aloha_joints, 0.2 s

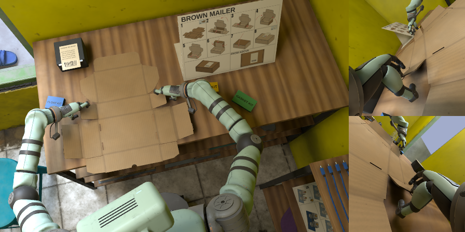R joints 48 43 -45 70 122 -50 -50, 580 -144 20, 14 31 -94, 39 86 34, 32, tips 13 9 91, 13 70 92, 5 36 62. L joints 39 38 -23 68 113 -67 -46, 576 196 21, 15 -31 -94, -41 85 -34, 31, tips 13 -9 91, 13 -69 92, 5 -37 62. Torso joints 262. Base. Camera 76 -74 1296, 31 -7 -95, -19 -98 2
[0.687, 0.659, -0.399, 1.196, 1.980, -1.176, -0.810, 0.39, 0.013, -0.009, 0.091, 0.013, -0.069, 0.092, 0.005, -0.037, 0.062, 0.842, 0.742, -0.787, 1.214, 2.121, -0.877, -0.870, 0.39, 0.013, 0.009, 0.091, 0.013, 0.070, 0.092, 0.005, 0.036, 0.062, 0.262, 0.000, 0.000, 0.000]

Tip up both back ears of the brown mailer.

[0.689, 0.630, -0.413, 1.190, 1.948, -1.149, -0.813, 0.39, 0.013, -0.009, 0.092, 0.013, -0.069, 0.092, 0.005, -0.037, 0.062, 0.857, 0.719, -0.821, 1.201, 2.108, -0.838, -0.877, 0.39, 0.013, 0.009, 0.091, 0.012, 0.070, 0.092, 0.005, 0.037, 0.063, 0.261, 0.000, 0.000, 0.000]
